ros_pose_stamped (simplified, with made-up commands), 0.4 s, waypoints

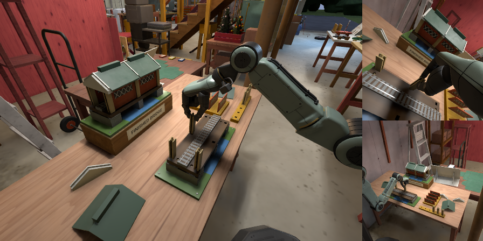R 415 393 156, 2 3 -100, 65 76 4, 1, tips 21 42 148, 21 71 150, 8 54 76, -13 51 67. Base. Camera -82 532 508, 79 -15 -59, -17 -98 2
pose: {position: {x: 0.4146, y: 0.3926, z: 0.1556}, orientation: {x: 0.347, y: 0.938, z: 0.019, w: 0.005}}
gripper: {position: 0.0010}
thumb: {thumb_x: 0.0206, thumb_y: 0.0424, thumb_z: 0.1484}
index: {index_x: 0.0213, index_y: 0.0705, index_z: 0.1503}
middle: {middle_x: 0.0083, middle_y: 0.0544, middle_z: 0.0762}
ring: {ring_x: -0.0134, ring_y: 0.0513, ring_z: 0.0670}
base: {forward: 0.0000, left: 0.0000, turn_left: 0.000}

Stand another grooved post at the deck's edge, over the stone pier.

pose: {position: {x: 0.4147, y: 0.3928, z: 0.1427}, orientation: {x: 0.352, y: 0.936, z: 0.012, w: 0.002}}
gripper: {position: 0.0000}
thumb: {thumb_x: 0.0262, thumb_y: 0.0724, thumb_z: 0.1355}
index: {index_x: 0.0272, index_y: 0.0414, index_z: 0.1376}
middle: {middle_x: 0.0082, middle_y: 0.0529, middle_z: 0.0773}
ring: {ring_x: -0.0134, ring_y: 0.0509, ring_z: 0.0676}
base: {forward: -0.0004, left: 0.0000, turn_left: 0.001}
